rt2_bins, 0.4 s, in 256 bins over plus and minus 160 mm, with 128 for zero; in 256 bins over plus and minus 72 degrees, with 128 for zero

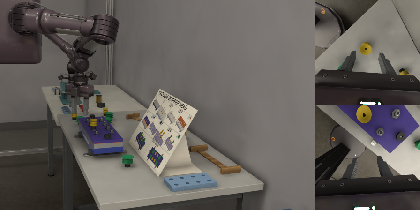R 286 -117 193, 0 0 -100, 71 -70 0, 47. L 351 445 93, 0 0 -100, 69 72 0, 56. Base. Camera -5 -1803 640, 35 91 -23, 94 -35 4

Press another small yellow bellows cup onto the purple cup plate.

0 128 128 128 128 128 128 146 128 123 93 127 129 126 126 128 128 128
